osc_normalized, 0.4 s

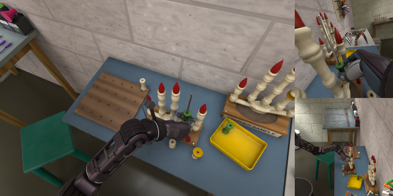R 513 -558 121, 69 -43 -58, -53 -85 0, 8, tips 13 25 104, 13 54 105, 5 36 62, -8 34 56, -18 33 49. Base. Camera 270 -460 672, 51 4 -86, -6 -100 -8

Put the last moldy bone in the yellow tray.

[0.000, 0.000, 0.000, 0.000, 0.000, 0.000, 1.00, 0.006, 0.053, -0.016, 0.006, -0.055, -0.016, 0.000, 0.000, -0.019, 0.000, 0.002, -0.021, 0.004, 0.001, -0.010, 0.000, 0.000, 0.000]
